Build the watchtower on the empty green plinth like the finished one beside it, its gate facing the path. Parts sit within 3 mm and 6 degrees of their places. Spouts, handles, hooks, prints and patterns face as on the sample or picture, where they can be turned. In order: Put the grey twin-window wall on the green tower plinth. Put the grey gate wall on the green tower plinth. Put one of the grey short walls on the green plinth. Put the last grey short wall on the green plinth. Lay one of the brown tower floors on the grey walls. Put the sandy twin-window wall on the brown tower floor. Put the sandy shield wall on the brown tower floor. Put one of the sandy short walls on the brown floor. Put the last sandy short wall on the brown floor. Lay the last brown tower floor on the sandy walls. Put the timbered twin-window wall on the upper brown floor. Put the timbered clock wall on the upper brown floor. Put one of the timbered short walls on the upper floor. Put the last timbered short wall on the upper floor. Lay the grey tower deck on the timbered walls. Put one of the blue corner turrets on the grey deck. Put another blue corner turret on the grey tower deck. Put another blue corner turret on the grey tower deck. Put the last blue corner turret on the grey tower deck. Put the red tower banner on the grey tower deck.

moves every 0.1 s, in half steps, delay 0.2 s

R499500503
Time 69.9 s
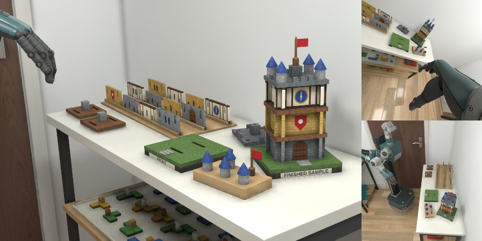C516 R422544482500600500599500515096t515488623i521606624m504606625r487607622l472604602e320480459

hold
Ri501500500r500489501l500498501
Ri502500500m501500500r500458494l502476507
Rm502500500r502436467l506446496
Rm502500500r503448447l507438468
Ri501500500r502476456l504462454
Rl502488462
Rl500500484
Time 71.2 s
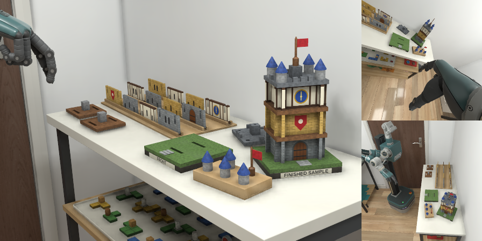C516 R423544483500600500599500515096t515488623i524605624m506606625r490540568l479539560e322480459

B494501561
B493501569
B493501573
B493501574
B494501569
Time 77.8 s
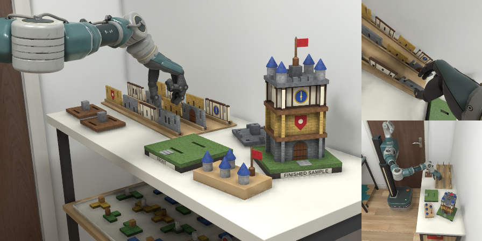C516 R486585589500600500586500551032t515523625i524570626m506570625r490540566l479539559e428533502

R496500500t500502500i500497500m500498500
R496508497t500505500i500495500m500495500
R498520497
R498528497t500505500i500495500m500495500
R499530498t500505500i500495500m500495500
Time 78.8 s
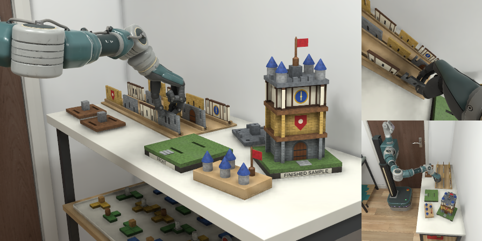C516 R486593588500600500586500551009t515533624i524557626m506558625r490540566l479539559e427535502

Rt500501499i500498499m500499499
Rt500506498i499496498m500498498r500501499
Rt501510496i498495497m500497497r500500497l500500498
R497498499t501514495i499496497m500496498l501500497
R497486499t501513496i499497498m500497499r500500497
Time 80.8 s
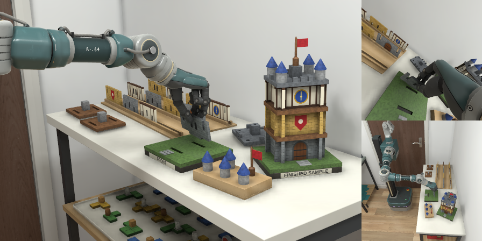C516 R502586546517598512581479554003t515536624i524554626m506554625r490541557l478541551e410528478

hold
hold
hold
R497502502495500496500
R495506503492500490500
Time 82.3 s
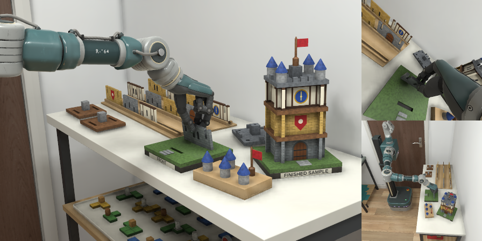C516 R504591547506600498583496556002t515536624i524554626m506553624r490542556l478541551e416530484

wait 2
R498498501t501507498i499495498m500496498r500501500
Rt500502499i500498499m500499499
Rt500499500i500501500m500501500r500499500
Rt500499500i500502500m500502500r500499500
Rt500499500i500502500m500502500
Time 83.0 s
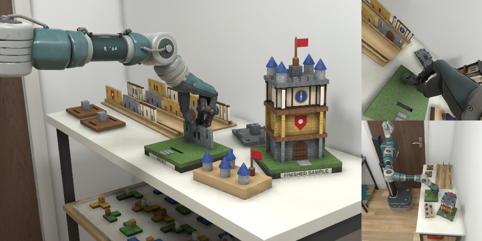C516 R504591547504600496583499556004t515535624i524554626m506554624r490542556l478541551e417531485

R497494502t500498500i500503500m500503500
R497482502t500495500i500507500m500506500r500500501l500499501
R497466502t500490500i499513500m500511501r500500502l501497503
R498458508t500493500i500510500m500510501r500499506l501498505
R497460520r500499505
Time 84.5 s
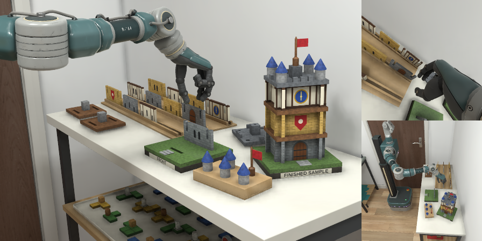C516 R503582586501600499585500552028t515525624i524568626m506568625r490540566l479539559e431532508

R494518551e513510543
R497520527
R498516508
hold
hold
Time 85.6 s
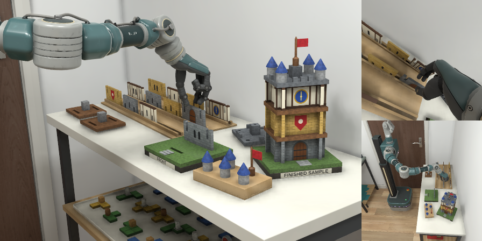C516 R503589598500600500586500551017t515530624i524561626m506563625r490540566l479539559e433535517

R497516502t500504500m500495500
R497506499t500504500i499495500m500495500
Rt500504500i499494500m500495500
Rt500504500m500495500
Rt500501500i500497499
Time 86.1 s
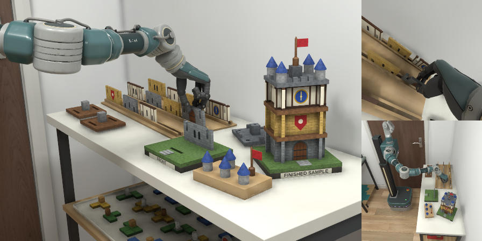C516 R503593598500600500586500551005t515534625i524554626m506555626r490540566l479539559e433537518

Rt500505498i499496498m500499499
Rt501511497i499495498m500498498r500500497l500500498
R497496499t501514495i499496498m500497497
R497482499r500500497l501500497
R496464497t501513496m500498499r500500497l501501497
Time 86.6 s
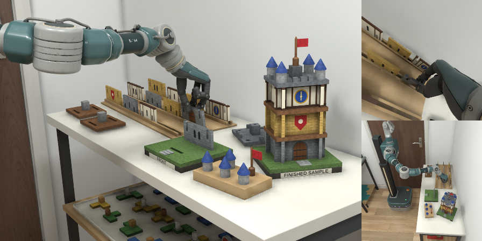C516 R503593598500600500586500550003t515534625i524551626m506553624r490540564l479539558e433537518

R493444488t501512496
R488432470r500500497l500500498
R483434441500498496500i499498499m500496498r500500497l500500498
R479446413502498492500e467476413
R474466396504498491500t503512497r500501497l500501498e454482397
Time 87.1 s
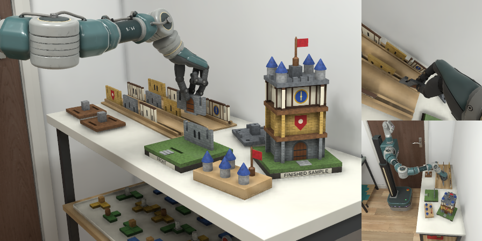C516 R501580592502600501586498551003t514534624i523550626m506554625r490540560l479539554e432532511

R472478392507496492500e444486396
R472486392507496492500e439488403
R474482391507496492500r500501499l500501499
R474486391506498490500
R472490392506498490500
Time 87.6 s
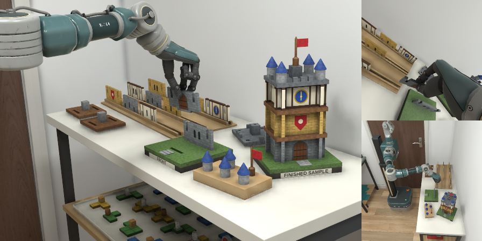C516 R495574564510599506584489553003t514534625i523550626m507554625r490541557l478541552e417527485

R473504398505496493500t504512496r499501499l500501499
R475522406505496493500
R482548430
R488564454503500496500
R493560479
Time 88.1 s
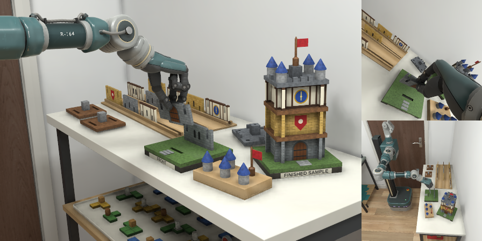C516 R490578539517598511582480554003t515535624i523551626m507554625r490543556l478542551e400523469

R496544493
R496522500
hold
hold
hold
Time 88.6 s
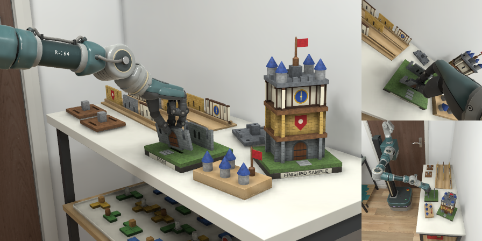C516 R489588536518598511582479554003t515535624i523551626m507554625r490543556l478542551e399523468

R497494504502508499500
R496492505503516498500
R493490504505520497500
R495492503503520498500
R497494502502512499500
hold
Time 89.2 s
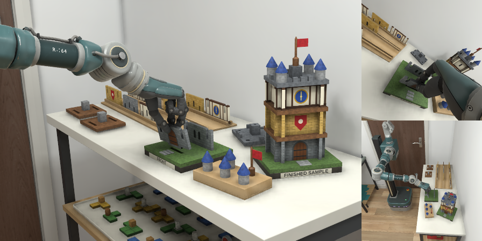C516 R489586537520597512587477544003t515535624i523551626m507554625r490543556l478542551e398523468

Ri500498499m499495498r500501500
R497498502502500499500
hold
hold
R500508500498498501500
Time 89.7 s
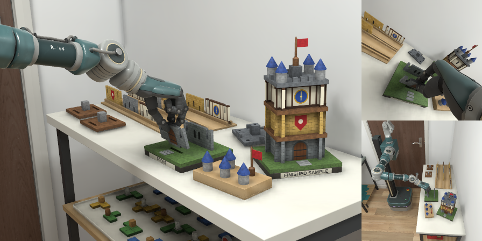C516 R489586537521597512588476541002t515534624i524551626m506553625r490543556l478542551e398523468

R503518501499496503500
R502518503
R498510501
R493504499
R492502498498500501500
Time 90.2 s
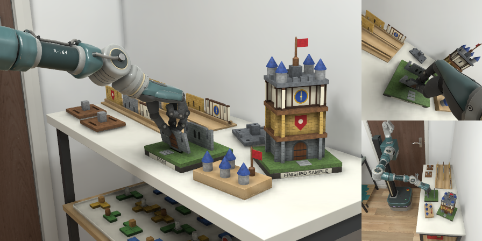C516 R490589537519597512588477542002t515534624i524551626m506553625r490543556l478542551e400524469

R499500503493500508500
R507502508487500518500
R513504511483500523500
R511506512483500523500
R508502510490500515500
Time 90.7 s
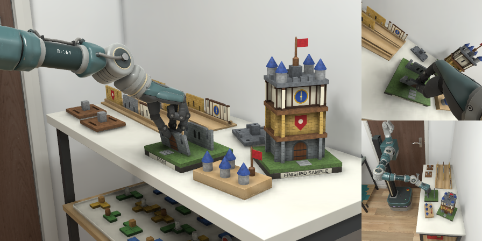C516 R490590537511599507589487543003t515534624i524551626m506553625r490543556l478542551e404525472

R500500504t505512496i500499499
hold
hold
hold
hold
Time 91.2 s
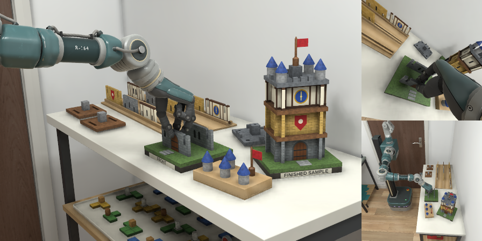C516 R491591539502600501590498544002t515534624i524551626m506553625r490543556l478542551e407527474

Rt502506499i499500500m500498499
R497498502t500500501i500501500m500499500
Rt500499500m500501500
Rt501499500i501502501m500502500
Rt501499499i500504501m500503500
R497496499t501498499i501508502m500504500
R497480499t500492499i501514499m500509500r500498503l500498503
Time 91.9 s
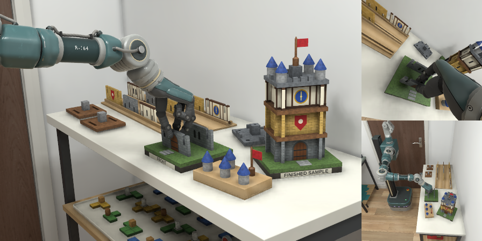C516 R491591539502600501590498544006t515531625i524551626m506555625r490543556l478542551e407527474

R497462502t500490500i500518500m500512500r500499503l500499503
R493454513t500494500i500513499r500498506l501498506
R488458527t500499500i500507499l501500504
R479474553t500503500l500500503
R470488578t500502500r500500502l500500502
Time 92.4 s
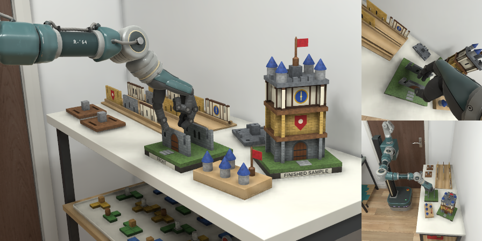C516 R491584540502600501590498544030t515523624i524568626m506567625r490541561l478540555e407526474

R463496598498498501500r500500502
R460498605498496501500r500500502e539510538
R459500608r500500502l501500501e543504545
R461500607500498500500e545506553
R461500607501496502500e546512557
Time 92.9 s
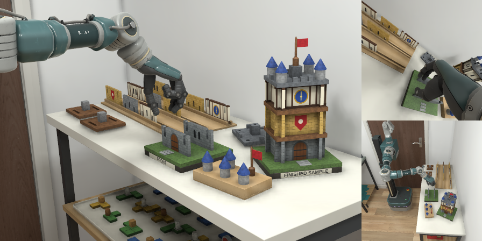C516 R483582562502600500589498545028t515525624i524569625m506568625r490541564l478540558e416528483

R458502606r500499501l500499501e543514561
R458500606500498500500e542518568
R459500608500498500500e542516575
R459502608500496500500e539512579
R461500607500496500500
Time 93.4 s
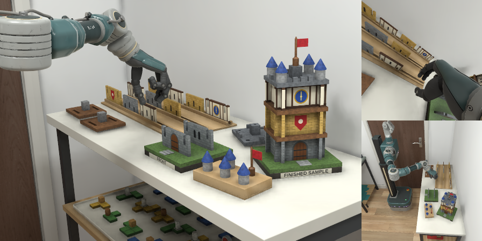C516 R473582589501600500588499547028t515525624i524569625m506568625r490540566l478539559e427532500

R460500605
R460502605498498501500
R460502605
R460502605500496500500e517504596
R462504597
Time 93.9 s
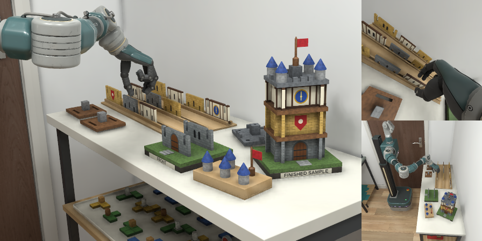C516 R464583617500600499587500549028t515525624i524569625m506568625r490540566l478539560e435535524

R467508585
R476516559
R486522533
R495516512
R497506502
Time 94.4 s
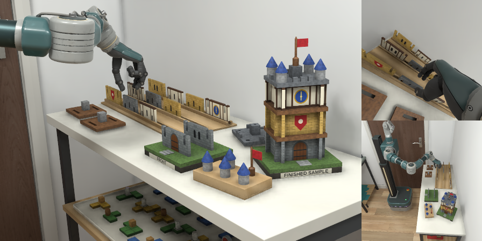C516 R456586637500600499586500551028t515525624i524569625m506568625r490540566l478539560e436537542

hold
hold
R498510501t500502500i500498500m500498500
R499522503t500504500i500496500m500496500
R499530503i500496500
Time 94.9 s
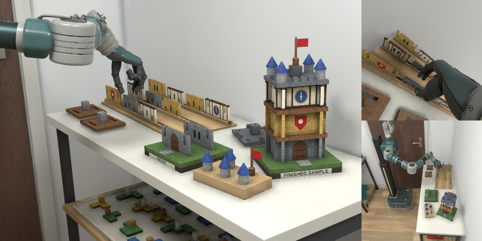C516 R456587638500600500586500551028t515525624i524569625m506568625r490540566l478539560e436538542

R498528501t500504500i500496500m500496500
R497522499t500503500i500496500m500496500
R497516499t500503500i500496500m500496500
Rt500503500i500496500m500496500
R497502502t499503500i500495500m500496500
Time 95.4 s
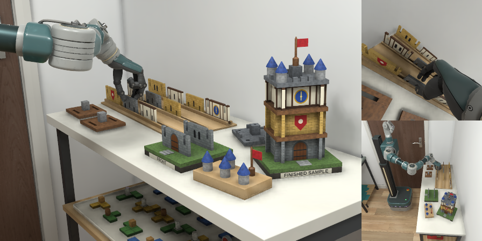C516 R456594638500600500586500551017t516531624i524562625m506562625r490540566l478539560e435541542

Rt499504500i500495500m500496500
Rt500504500i500495500m500496500
Rt500504500i500495500m500496500
Rt500504500i500495500m500495500
Rt500501500i499499500m500499500
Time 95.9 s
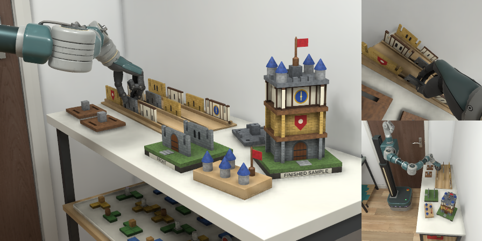C516 R456595638500600500586500551006t515535624i524556626m506556625r490540566l478539560e435541542

Rt501505498i499498499m500499499r500500499l501500499
Rt501510497i498496498m500497498r500500497l501500497
Rt501511496i499495498m500496498
Rt501511497i499494498m499495498r500500497
Rr500500497l501501497
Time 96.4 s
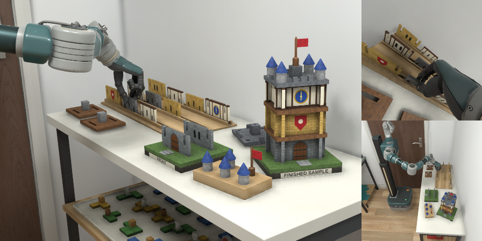C516 R456595638500600500586500551003t515537624i524555626m506555625r490540564l479539558e435541542

hold
R498496501r500500497
R498484501r500501497l500500498
R499464498
R501438490r500501497l500500498e506468490
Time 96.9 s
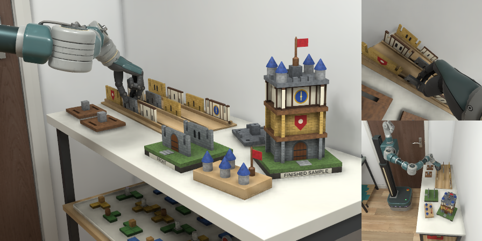C516 R456594638500600500586500551003t515537624i524555626m506555625r490540560l479540554e435541542

R506422478e507456480
R517422456500508500500
R526436435502518499500r500501499l500501499
R532460422503528496500
R534480417502534495500
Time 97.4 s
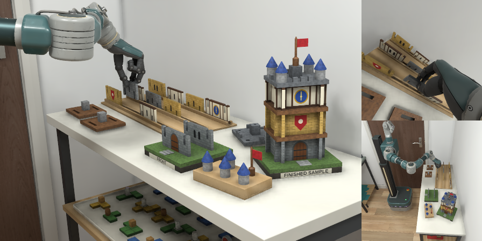C516 R459578632501600500588500548003t515537624i524554626m506555625r490541557l479540552e436532535

R534492417500538496500r499501499l500501499
R533496420500538496500e493496454
R532498422500538496500e492496457
R531498421499538494500e492492461
R531498421499540494500
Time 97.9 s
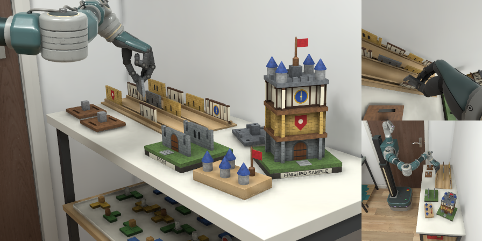C516 R468574611505600501598495518003t515537624i524554626m506555625r490542556l478542551e435531522

R533496420499540494500
R531498421500540496500
R534498421499540494500
R532496422497538495500
R531496421497538495500
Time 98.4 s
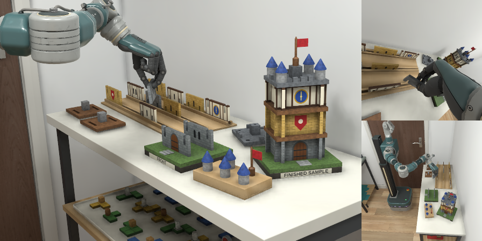C516 R477574590509600499598491483003t515537624i524554626m506555625r490542556l478542551e432531512

R531498421497538495500e492492477
R534498421497540495500
R534496421497540495500
R532496422497540495500
R532496422495538496500
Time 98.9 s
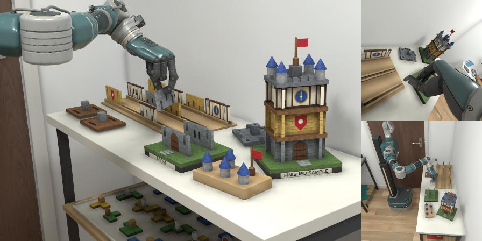C516 R487574569512599493586486451003t515537624i524554626m506555625r490542556l478542551e430530507

R534498421495538496500
R535498419495538496500
R536498416495538496500e496498493
R536500416496528497500e496492489
R532504422496520497500
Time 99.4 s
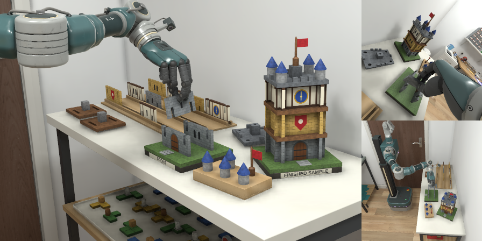C516 R496573548512598486564481425003t515537624i524554626m506555625r490542556l478542551e429530504

R522514444
R509520472
R501516490
R498506497
hold
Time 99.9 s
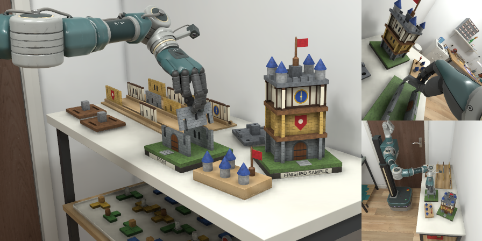C516 R503577534511598482554479419003t515537624i524554626m506555625r490542556l478542551e428531501

R497498502
hold
hold
hold
R497496502
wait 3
R498500501500502500500
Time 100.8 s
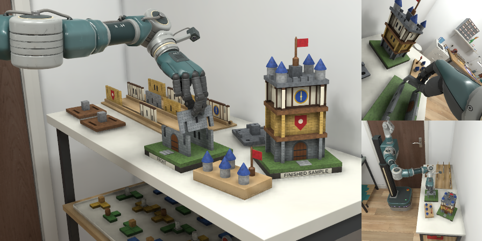C516 R503577534511598482554479419003t515537624i524554626m506555625r490542556l478542551e428531501

R501504502502504499500
R501506502
R499508503
R497508502
R497510502
R497510499
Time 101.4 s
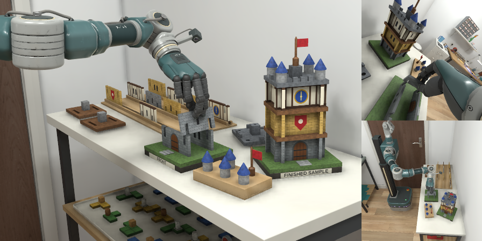C516 R503579534511598483553480417003t515537624i524554626m506555625r490542556l478542551e428531502

R497510499
R497510499
R498510501t500510496i498493497m500495497r500501500
R497510502
R497510502
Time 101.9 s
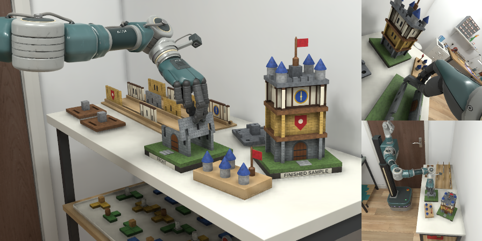C516 R503582534511598483553480418003t515537624i524554626m506555625r490542556l478542551e428532502

R497510502t501510497i499495498
R497508502
R497506502501500502500
R498504501505500504500
R499504498510500506500
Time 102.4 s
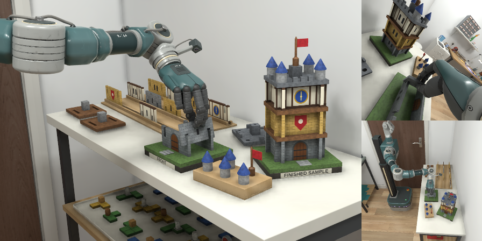C516 R503585534511598483553480418003t514536624i524553625m506555625r490543556l478542550e428533502

R500504496517500509500
R500506496518500513500
R502506495521500513500
R500508496517500509500
R499508498509500504500
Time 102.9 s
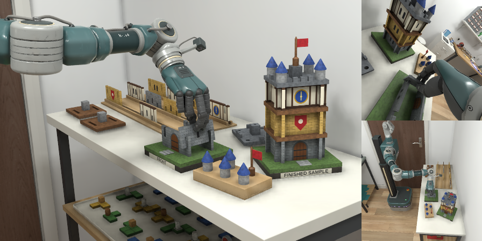C516 R503586534503600494554493416003t514537624i524554625m506555625r490543556l478542550e427533500

R497510499
R498510501
R497510502
R497510502
R496508500
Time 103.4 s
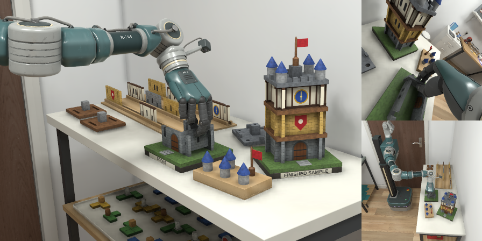C516 R504589533500600500554500416003t514537624i524554625m506555625r490543556l478542550e427534500

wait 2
R498498501t501507498i499495499m500496499
Rt500502499i500498499m500499499
Rt500499500i500501500m500501500
R497498502t500499500m500501500
Rt500498500i500502500m500502500
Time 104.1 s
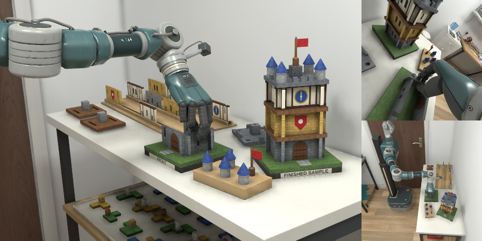C516 R504591533500600500554500416004t514536624i524555626m506555625r490543556l478542550e427534500

R497494499t500498500i500502500m500502500
R497478499t500494500i500508500m500506500r500499501l500499501
R497462502t500491500i499512500m500510500r500499502l501497503e503484501
R493456513i499510500m500509500r500498506l500499504
R489460529500498500500t501495500r500499504l501499503
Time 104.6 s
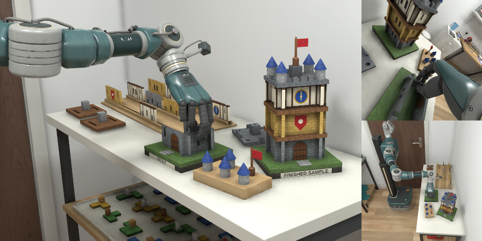C516 R504588534500600500554500416014t514532624i524561626m506560625r490542556l478541551e427533500

R482474558498490501500i500501500l501500506
R477486582498482501500m500501500r500498503
R473496595500472500500r500498503
R472498593500466500500r500499503l500500502
R472500589500462500500r500500502e511498524
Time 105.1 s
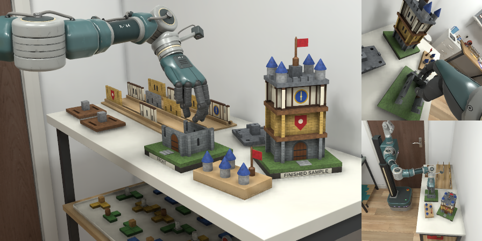C516 R501581544500600500559500419027t515525624i524568626m506568625r490541562l479539558e429532504

R475500587500462500500
R475500587502460499500r500501501
R475500587502460499500r500501501
R473500586500460500500
R474500585500462500500
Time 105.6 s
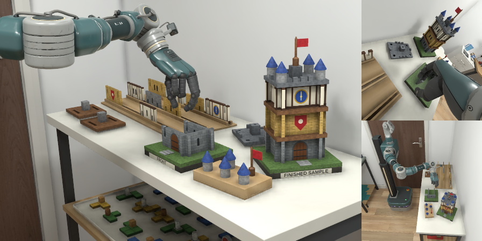C516 R494582570500600500584500446028t515525624i524568626m506568625r490540565l479539560e432533511

R474500588500462500500
R475500587500462500500e509502536
R475500587502460499500e509498536
R474500585502460499500
R473502586502460499500
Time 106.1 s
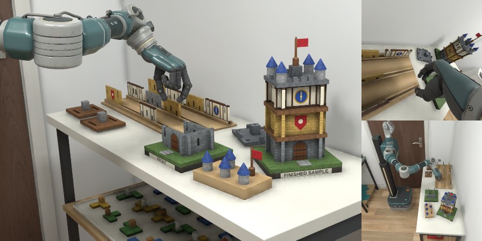C516 R488582592500600499597500477028t515525624i524568626m506568625r490540566l479539560e434533520

R475498587500462500500
R475500587500462500500
R474500588502460499500e506498543
R474500585502460499500
R474498585502462499500
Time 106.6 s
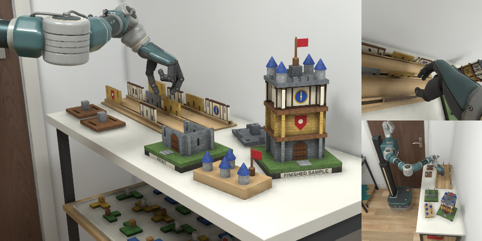C516 R482583614500600499599500512028t515525624i524568626m506568625r490540566l479539560e436534532

R472500589500462500500
R471502592500462500500
R474504593502470499500
R474508585502480499500
R481516561
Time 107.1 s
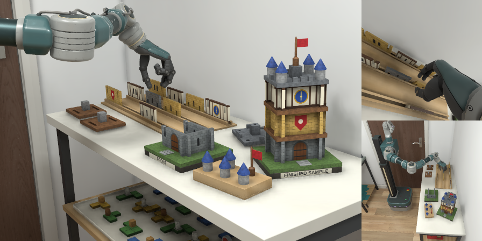C516 R476583637500600499589500545028t515525624i524568626m506568625r490540566l479539560e436535546

R489522534500496500500e494506531
R495516512
hold
R497498502
hold
